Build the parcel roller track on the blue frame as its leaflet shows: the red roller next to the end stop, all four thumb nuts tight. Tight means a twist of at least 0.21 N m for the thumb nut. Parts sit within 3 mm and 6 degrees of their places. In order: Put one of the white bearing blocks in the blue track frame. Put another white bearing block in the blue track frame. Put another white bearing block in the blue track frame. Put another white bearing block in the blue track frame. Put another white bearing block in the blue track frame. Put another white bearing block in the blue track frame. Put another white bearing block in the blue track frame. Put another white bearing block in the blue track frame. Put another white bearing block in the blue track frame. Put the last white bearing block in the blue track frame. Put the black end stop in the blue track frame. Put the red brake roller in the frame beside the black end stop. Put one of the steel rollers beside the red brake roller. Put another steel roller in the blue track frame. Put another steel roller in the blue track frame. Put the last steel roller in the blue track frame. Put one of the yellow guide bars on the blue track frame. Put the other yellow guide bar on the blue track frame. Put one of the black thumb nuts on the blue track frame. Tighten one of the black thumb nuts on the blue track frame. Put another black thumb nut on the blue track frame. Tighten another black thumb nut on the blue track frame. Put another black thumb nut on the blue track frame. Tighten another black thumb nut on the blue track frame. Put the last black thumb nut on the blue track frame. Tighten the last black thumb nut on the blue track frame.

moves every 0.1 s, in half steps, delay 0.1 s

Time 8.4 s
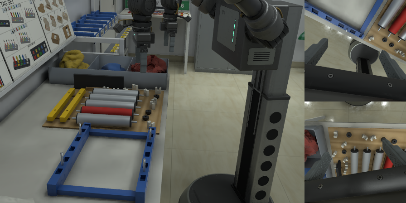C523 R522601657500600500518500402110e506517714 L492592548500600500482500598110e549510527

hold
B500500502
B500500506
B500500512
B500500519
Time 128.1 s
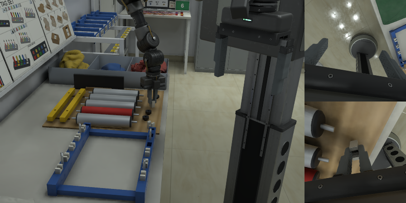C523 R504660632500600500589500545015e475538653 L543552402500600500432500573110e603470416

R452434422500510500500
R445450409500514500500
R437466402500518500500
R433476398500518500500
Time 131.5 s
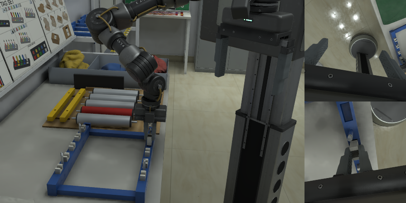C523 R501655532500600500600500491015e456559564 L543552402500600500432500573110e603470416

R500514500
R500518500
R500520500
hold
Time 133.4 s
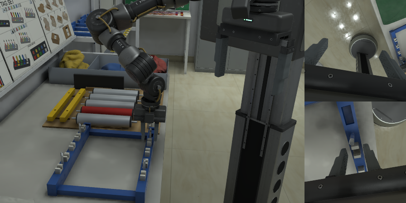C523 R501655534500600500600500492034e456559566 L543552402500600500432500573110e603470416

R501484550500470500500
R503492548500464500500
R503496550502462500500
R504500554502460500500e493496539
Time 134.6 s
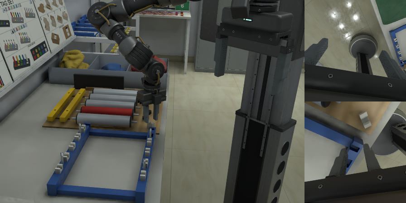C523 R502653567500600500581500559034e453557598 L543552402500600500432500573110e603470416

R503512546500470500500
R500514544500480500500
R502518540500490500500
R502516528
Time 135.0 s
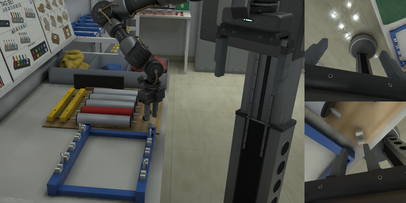C523 R503655576500600501567500575034e456557610 L543552402500600500432500573110e603470416

R502512514
hold
hold
hold
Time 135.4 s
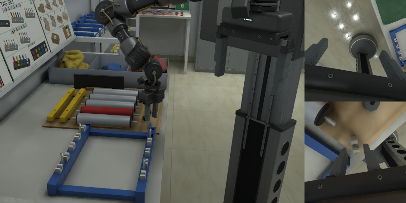C523 R503658580500600500566500576034e457558615 L543552402500600500432500573110e603470416

hold
R500500502
hold
hold
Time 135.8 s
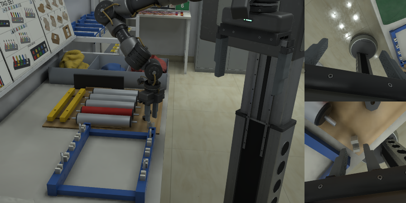C523 R503658580500600500566500575034e457557615 L543552402500600500432500573110e603470416

R500514500
R500530500
R500538500e506518499
R500532500e504514497
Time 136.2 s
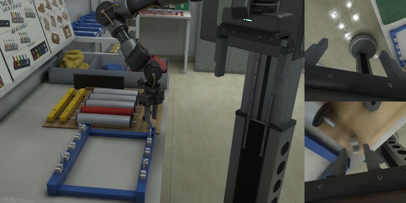C523 R503660580500600501566500575034e458559616 L543552402500600500432500573110e603470416

R500520502e502508500
Re502502502
hold
hold
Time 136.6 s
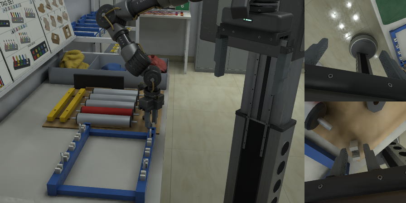C523 R503665580500600500566500575034e459561615 L543552402500600500432500573110e603470416

hold
R500500500500500500466
hold
hold
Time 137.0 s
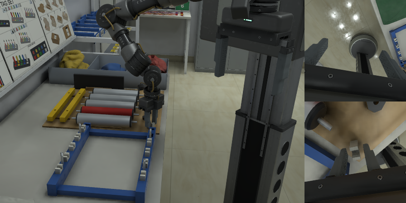C523 R503665580500600500566500575027e459561615 L543552402500600500432500573110e603470416

hold
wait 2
R502486500
R502460498
R499444492500504500500
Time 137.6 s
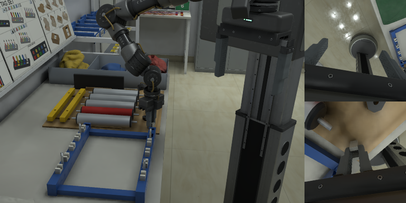C523 R503664580500600500566500575015e459561615 L543552402500600500432500573110e603470416

R500448484500508500500
R501462476500518500500
R500478470500528500500
R499490464500538500500e484500442
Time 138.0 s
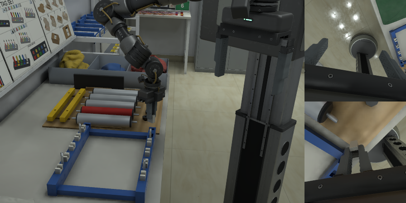C523 R503654577500600500570500572015e456557613 L543552402500600500432500573110e603470416

R500496458500542500500e486506431
R499498454500542500500
R499500454502540500500
R499500454502540500500
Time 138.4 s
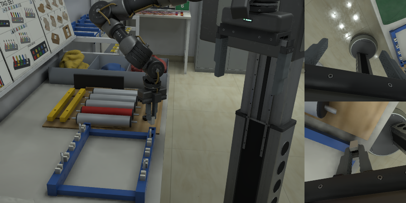C523 R503653569500600500586500550015e453557601 L543552402500600500432500573110e603470416

R499500454500542500500
R499500454500542500500
R501500453500542500500
R500500456500540500500
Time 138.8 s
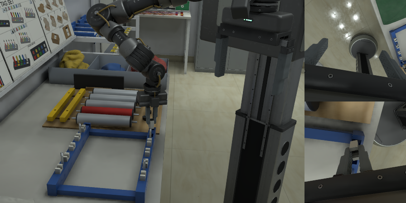C523 R503653560500600500597500524015e453559590 L543552402500600500432500573110e603470416

R500500458500538500500
R501500464500534500500
R502500471500524500500
R500500484500516500500
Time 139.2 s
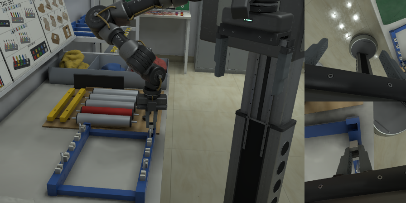C523 R503653552500600500600500498015e453559581 L543552402500600500432500573110e603470416

R499500492
hold
hold
hold
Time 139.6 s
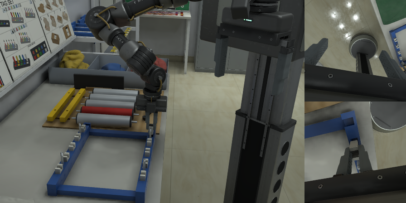C523 R503653549500600500600500491015e453560579 L543552402500600500432500573110e603470416

R500506500
R500512502
R500516502
R502514502
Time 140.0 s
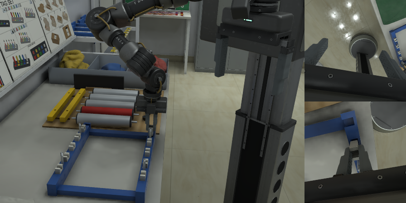C523 R503655549500600500600500491015e454560579 L543552402500600500432500573110e603470416

R502514500
R500514500
R500518500e504506499
R500520502
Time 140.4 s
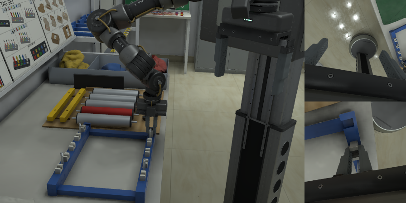C523 R503658549500600500600500491015e455562580 L543552402500600500432500573110e603470416

R500514500
hold
hold
R500502500500500500519
hold
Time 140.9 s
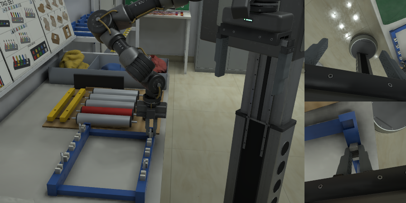C523 R503660549500600500600500491015e455563580 L543552402500600500432500573110e603470416

hold
hold
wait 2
R502496500
R500474500
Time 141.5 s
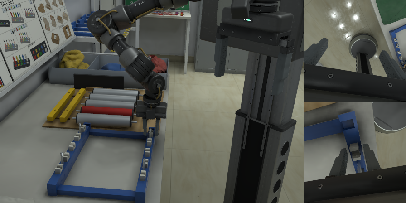C523 R503660549500600500600500491034e455563580 L543552402500600500432500573110e603470416

R500448502500502500500
R493430511
R485430524500506500500
R469448551500514500500
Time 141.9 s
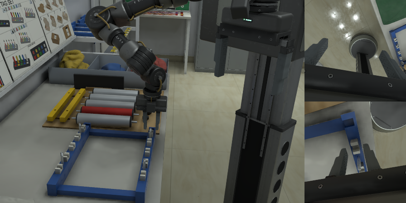C523 R503652550500600500600500491034e453558579 L543552402500600500432500573110e603470416

R456468577500522500500
R445486597500526500500e499454650
R440490604500528500500
R438492606500530500500
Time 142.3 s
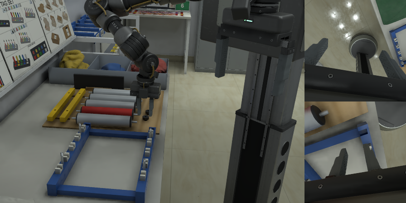C523 R495644563500600500598500478034e450549599 L543552402500600500432500573110e603470416

R440492606500530500500
R440492606500528502500
R440490604500528500500
R442490605500528500500
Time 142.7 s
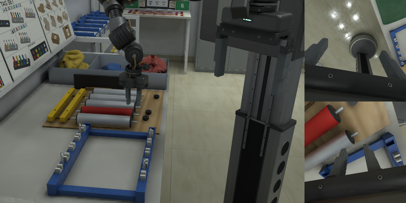C523 R483642584500600500591500459034e458539631 L543552402500600500432500573110e603470416

R445490607500528500500
R449492608500528500500
R451490610500530500500
R455488611500528502500
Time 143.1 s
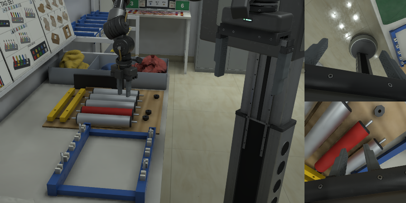C523 R472641605501600500582500442034e471529651 L543552402500600500432500573110e603470416

R460488613500528502500e563466556 Le498500500
R464490614500528500500e559472548
R467490612500530500500
R475490607500534500500
